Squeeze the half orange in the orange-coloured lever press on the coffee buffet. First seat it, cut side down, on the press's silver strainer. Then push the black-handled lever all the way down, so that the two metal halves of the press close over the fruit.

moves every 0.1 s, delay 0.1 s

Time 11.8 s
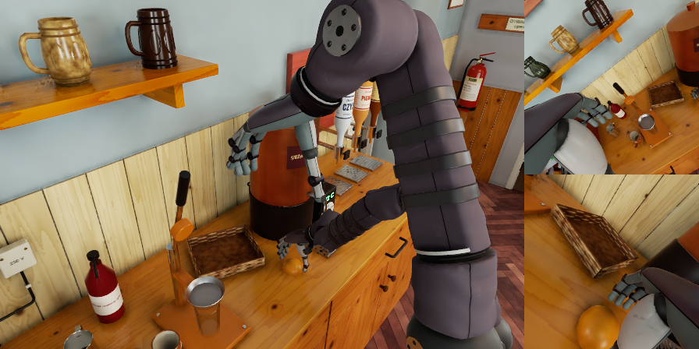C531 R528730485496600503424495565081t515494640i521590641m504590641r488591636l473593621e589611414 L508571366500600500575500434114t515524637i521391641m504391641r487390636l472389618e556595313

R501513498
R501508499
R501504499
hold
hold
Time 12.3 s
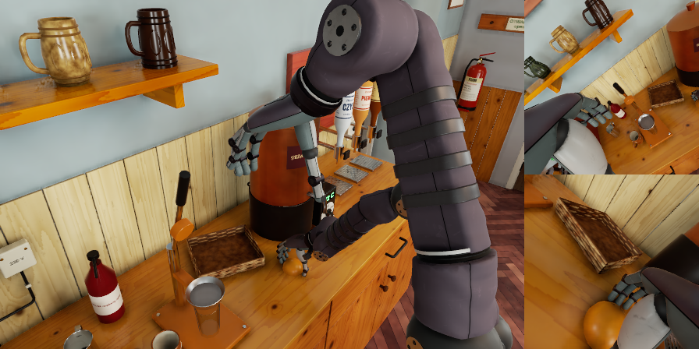C531 R528734484496600503424495565081t515494640i521590641m504590641r488591636l473593621e586613415 L508571366500600500575500434114t515524637i521391641m504391641r487390636l472389618e556595313

R501500500t500505500i500495500m500495500r500495500l500496500
R501499500
Rt500505500i500495500m500495500r500495500l500496500
Rt500505500i500495500m500495500r500495500l500496500
Rt500505500i500495500m500495500r500495500l500496500
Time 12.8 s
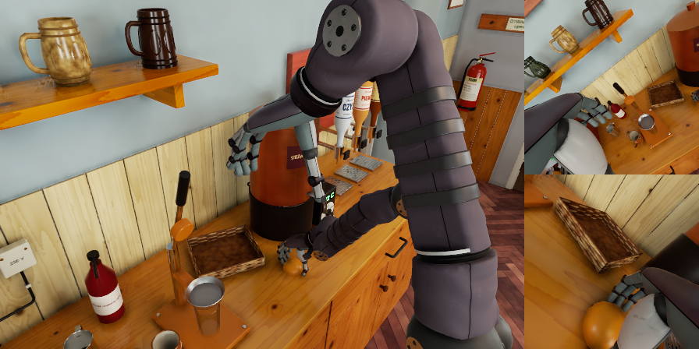C531 R528734484496600503424495565072t515497639i521584641m504585641r488585636l473589621e586613415 L508571366500600500575500434114t515524637i521391641m504391641r487390636l472389618e556595313

Rt500505500i500495500m500495500r500495500l500496500
Rt500502501i500499500m500499500r500495500l500493500
Rt500507500i500497499m500499499
Rt500512500i500494499m500497499
Rt500514500
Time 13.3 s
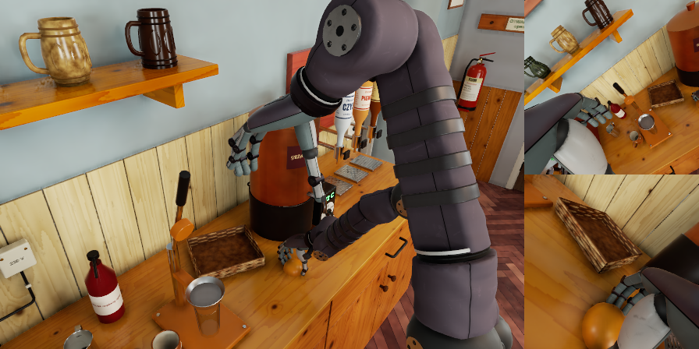C531 R528734484496600503424495565066t515500640i521582641m504582641r488578636l473580621e586613415 L508571366500600500575500434114t515524637i521391641m504391641r487390636l472389618e556595313

R499495499t500514500i500491499m500494499r500498500l500498500
R497487497500499500500
R495476494501498500500i499490499m500493499r500498500
R493464491501497500500i499491499
R491453488500496500500
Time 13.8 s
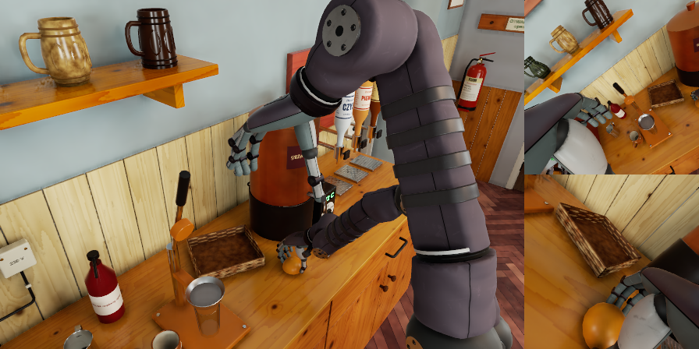C531 R527730483496600503423495564063t515502640i521580641m504581641r488576636l473578621e587612414 L508571366500600500575500434114t515524637i521391641m504391641r487390636l472389618e556595313

R488444486500495500500
R486437484500495501500
R485434483500495501500
R482434479500494500500
R479436475500494500500
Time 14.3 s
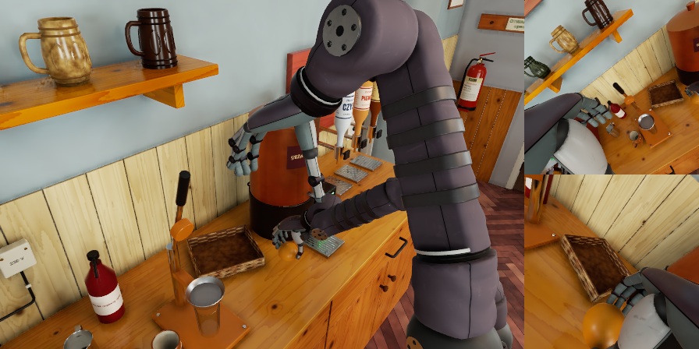C531 R521707478495600503419494559063t515503640i521580641m504581641r488575636l473578621e601604409 L508571366500600500575500434114t515524637i521391641m504391641r487390636l472389618e556595313

R475441469500493500500e524492494
R470448463500492501500
R466457457500490501500
R462466452501488501500
R460476448501487501500
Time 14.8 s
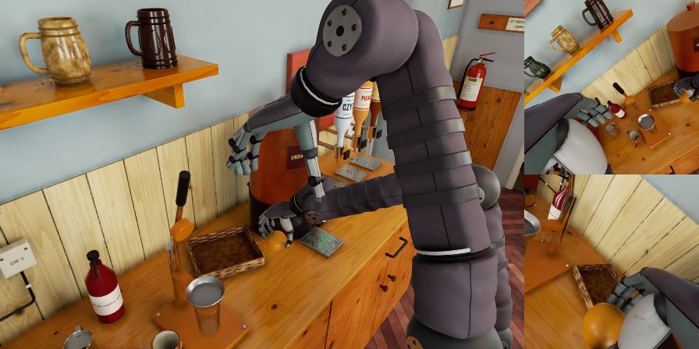C531 R509686465494600503413493549063t515503640i521580641m504581641r488575636l473578621e610601406 L508571366500600500575500434114t515524637i521391641m504391641r487390636l472389618e556596313

R458485445500487501500
R457491444500487501500
R457495444500488501500
R457497444500488501500
R456498444500488501500
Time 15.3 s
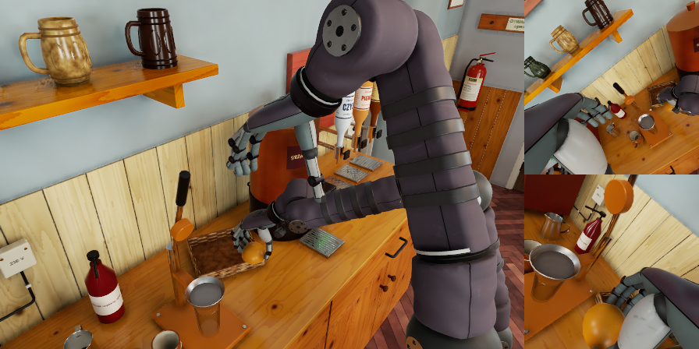C531 R494681446493600502406492534063t515503640i521580641m504581641r488575636l473578621e604601403 L508571366500600500575500434114t515524637i521391641m504391641r487390636l472389618e556596313

R455500446500489501500
R454503451500491501500
R455506459
R457508467
R462509475
